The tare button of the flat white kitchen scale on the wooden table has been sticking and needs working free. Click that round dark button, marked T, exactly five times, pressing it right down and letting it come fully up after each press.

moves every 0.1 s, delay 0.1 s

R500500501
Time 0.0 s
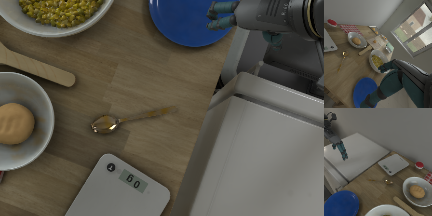C586 R530636285500600500406500535081t513490603i518589604m503590605e593646318

Rt506503501i500503499m500501500
Rt531522501i501508497m500508499
Rt549548489i503521488m500519496
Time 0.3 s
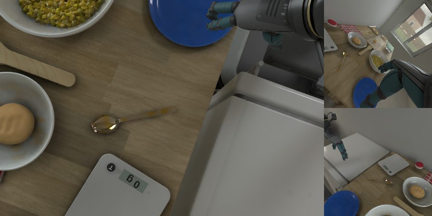C586 R530636285500600500406500535081t513490603i518589604m503590605e593646318

Rt544571472i504527481m500530487
R499499502t513578460i504524481m500530483
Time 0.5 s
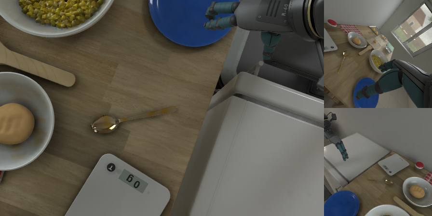C586 R530636285500600500406500535078t540506605i519596601m503597605e593646318

Rt489558466i502515485m500517489
Rt484530483i501503497m500508493
